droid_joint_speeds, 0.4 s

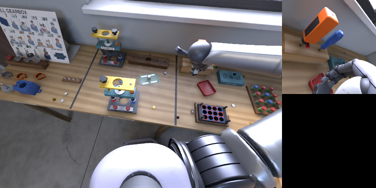R joints 153 58 20 124 73 81 -62, 436 -312 175, 0 0 -100, 43 -90 1, 26, tips 13 19 105, 20 57 106, 6 57 105, -8 35 48. Torso joints 812. Base. Head -6 63. Camera 113 -9 615, 45 -4 -89, -10 -99 0

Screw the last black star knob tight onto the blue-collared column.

[0.11, -0.01, 0.28, 0.34, 0.02, -0.29, -0.62, 0.86, 0.000, 0.000, 0.000, 0.000, 0.000, 0.000, 0.000, 0.000, 0.000, 0.000, 0.000, 0.000, 0.000, 0.000, 0.000, 0.000, 0.00, 0.00]
